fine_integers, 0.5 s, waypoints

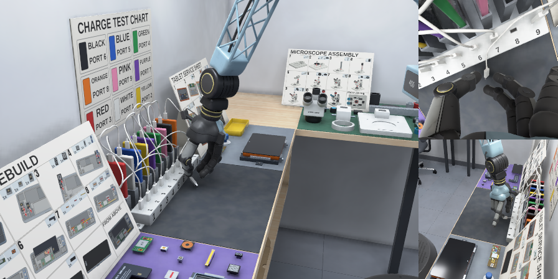R 762 -40 59, 24 -10 -97, -62 -78 -8, 24, tips 0 -27 176, 30 125 157, 0 21 178, -30 0 171. Base. Camera 640 1054 574, 7 -93 -36, -100 -8 1
76163,-3988,5886,29283,-10300,4114,2419,0,-2688,17622,3034,12480,15694,0,2061,17790,-3034,1,17078,0,0,0

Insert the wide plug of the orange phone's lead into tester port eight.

76387,-4200,3924,29118,-10457,4071,2392,0,-2629,17617,3034,12475,15703,0,2089,17868,-3034,40,17130,-3,1,-2
